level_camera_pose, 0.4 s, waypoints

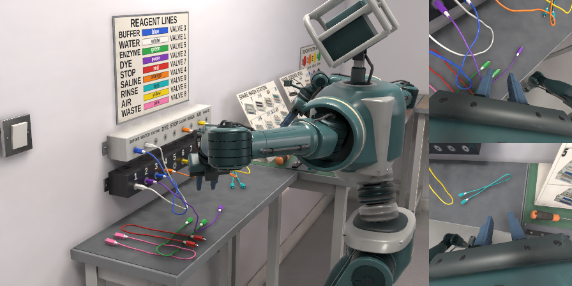R 260 477 1987, -57 82 7, 12 0 99, 30. L -20 534 1491, -10 83 55, 98 -1 19, 30. Base. Camera 1516, 0 26 96, 100 -1 0
R565619747443582507512500599030 L495633623490583555598499519030 B500500500

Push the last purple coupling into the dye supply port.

L505648654508583555599500487030
